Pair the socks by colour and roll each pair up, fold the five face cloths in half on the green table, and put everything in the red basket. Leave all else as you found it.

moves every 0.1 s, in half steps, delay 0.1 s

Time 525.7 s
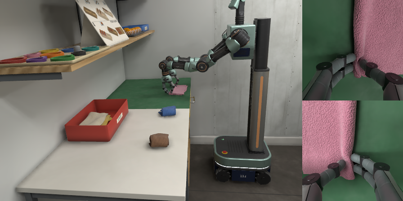C518 R541648793511599493402512518010t500479646i512505648m488507647e615594793 L527648745512599502595489472007t500521646i512498647m488495648e594589714

Ri500496498m500496499 Lt500472487i500520488m500520488
Rt500512496i500489495m500492496 Lt500476488i500519489
Rt500522491i500482490m500484491 L506506499t500477489m500517491
R504504501t500528486i500477487m500479488
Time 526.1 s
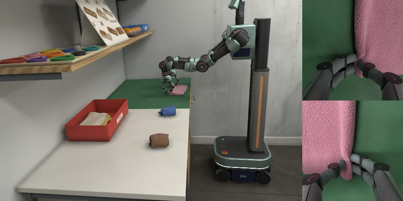C518 R541648793511599493402512518007t500480646i512503647m488505647e615594793 L527648745512599502595488472000t500515644i512499646m488499645e594589714

R502504500t500527487
Rm500482490 L506508499
R502506502
hold
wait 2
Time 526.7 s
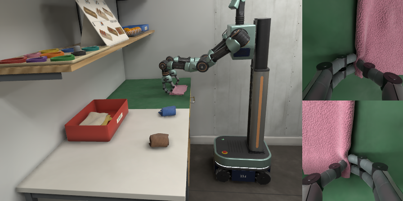C518 R542648793511599492402512518002t500482645i512499645m488502645e615594793 L528648745512599502595489473000t500515644i512499646m488499645e594589714

R502498502 L506500499
R500488502500500502500 L504492499500500500500
R498472502501500506500 L502474500501500504500
R496454501501500508500 L498454500503500507500
R491440503502500513500 L492440501504500511500
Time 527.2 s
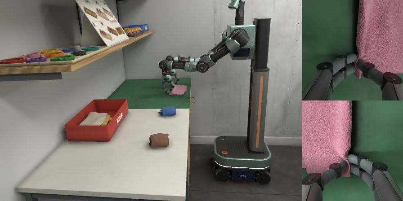C518 R541646794509599493402511518001t500482645i512499645m488502645e615595792 L527646745512599502596489473000t500515644i512500646m488499645e595590714

R483432503503500517500 L486434501505500515500
R475436504503500519500 L477436504505500519500
R466440506504500523500 L469440505506500523500
R460444507504500525500 L462442505508500526500
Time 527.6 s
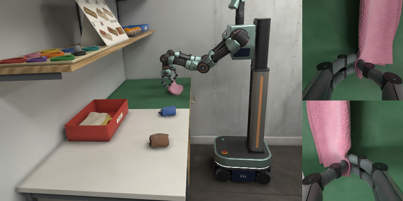C518 R538635794500600494402501519001t500482645i512499645m488502645e615595791 L525635745503600505596499472000t500515644i512499646m488499645e597591715

R460448507504498525500t500524488 L462448505508498524500
R458450509505498529500 L460450507508498526500
R456454508505500531500 L460454507509500528500
R454456508503500531500m500484491 L458456507509500530500
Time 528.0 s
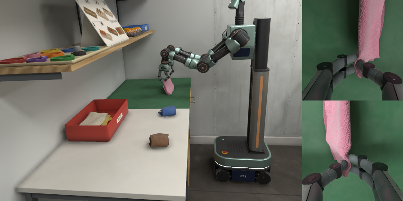C518 R527622796479598497404480518000t500483644i512500646m488501645e614593790 L515623747483598511595519474000t500515644i512499646m488499645e596591716

R452458510505500529500 L456458506509498530500
R449458511505500531500 L452458508509498530500
R450458509505500531500 L452458508509500528500
R450458509505500529500 L454458508509500528500
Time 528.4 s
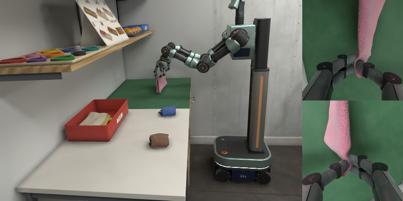C518 R516613798459591500410459517000t500483644i512500646m488501645e613592790 L504614749462591517588541477000t500515644i512499646m488499645e596591716

R450458509503498529500 L454458508509500528500
R452458510503498531500 L456456506509500528500
R454456510505500531500 L456456506509498530500i500520489
R452454508505500531500 L456456508509498530500m500518490
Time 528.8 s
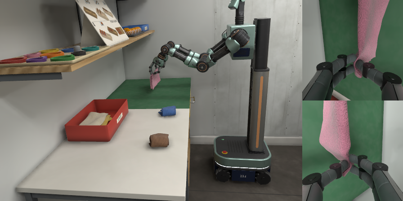C518 R505605800440580502421441515000t500484644i512500646m488501645e612591792 L494605751446581523578559480000t500514644i512499646m488499645e595590715

R452454508505500529500 L456456508509498530500
R454456510505500529500 L456456506509500528500
R454456510505500529500 L456456506509500528500
R460462507504500525500 L462460505508500524500
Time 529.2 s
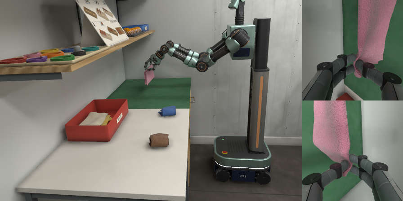C518 R493595802425566505435425513000t500484644i512500646m488501645e610589793 L483596753430566527565575485000t500514644i512499647m488499646e594589714

R471470505503500519500 L473468505505500517500
R481478505501500514500 L483478503504500513500
R489484502 L489486502503498509500
R498492502499500504500
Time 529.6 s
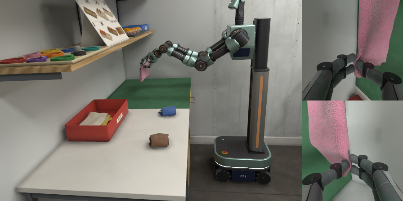C518 R486589804416554506447416511000t500484644i512500646m488501645e609587794 L476589754422555529554583488000t500514644i512499647m488499646e592587714

hold
hold
hold
R502498498 L502496498
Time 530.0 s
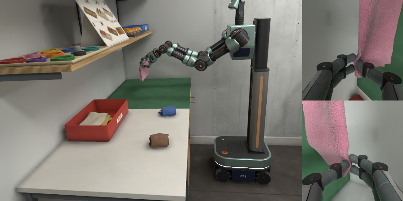C518 R485588804415553506448415511000t500484644i512500646m488501645e609586794 L475588754421554529553584489000t500514644i512499647m488499646e592587714

hold
hold
hold
hold
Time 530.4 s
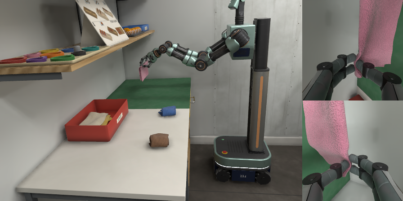C518 R485588804415553506448415511000t500484644i512500646m488501645e609586794 L475588754421554529553584489000t500514644i512499647m488499646e592587714

hold
hold
hold
B501503500
B504513501
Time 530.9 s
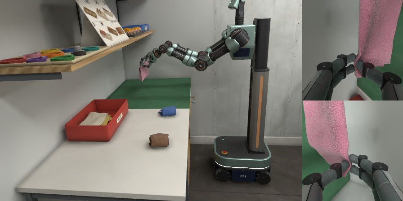C518 R485588804415553506448415511000t500484644i512500646m488501645e609586794 L475588754421554529553584489000t500514644i512499647m488499646e592587714

B507527501
B511540501
B514551502
R499496492502500500500 B516558503
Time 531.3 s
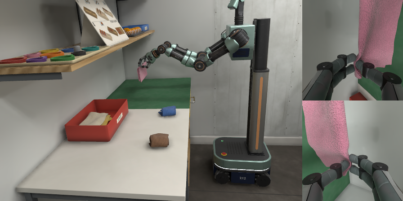C518 R481588796415553505448415512000t500484644i512500646m488501645e604586785 L471588746420554528553584489000t500514644i512499647m488499646e587587704

B515558503
B515557503
B514550502
B512542502
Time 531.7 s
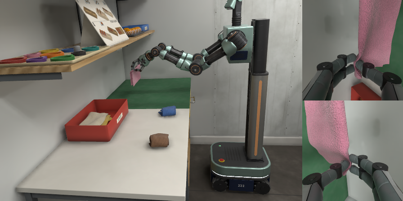C518 R468588769415553505448415510000t500484644i512500646m488501645e592586761 L459588719420554528553584490000t500514644i512499647m488499646e576587681

B508529502
B504515501
hold
L508494510
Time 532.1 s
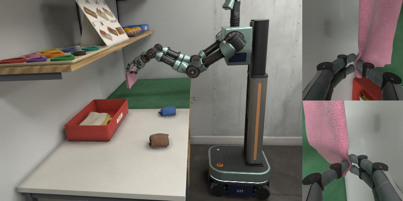C518 R461588755415553505448415510000t500484644i512500646m488501645e585587749 L452589705420554528553584490000t500514644i512499647m488499646e570587668

R505498505
hold
hold
hold
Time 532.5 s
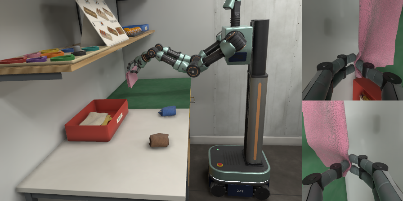C518 R462588758415553504448415510000t500484644i512500646m488501645e586587749 L453588708420554528553584490000t500514644i512499647m488499646e570587669

hold
hold
hold
hold
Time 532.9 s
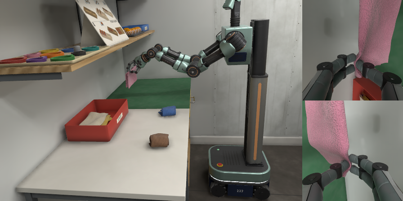C518 R462588757415553504448415510000t500484644i512500646m488501645e586586749 L453588707420554528553584490000t500514644i512499647m488499646e570587668

hold
hold
hold
hold
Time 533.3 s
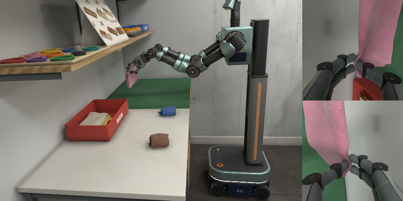C518 R462588757415553504448415510000t500484644i512500646m488501645e586587749 L453588707420554528553584490000t500514644i512499647m488499646e570587668

hold
hold
hold
hold
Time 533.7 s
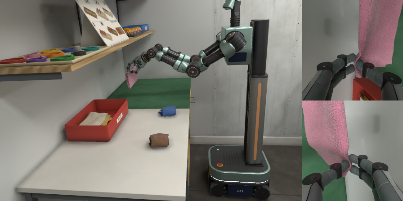C518 R462588757415553504448415510000t500484644i512500646m488501645e586587749 L453588707420554528553584490000t500514644i512499647m488499646e570587668

hold
hold
hold
hold
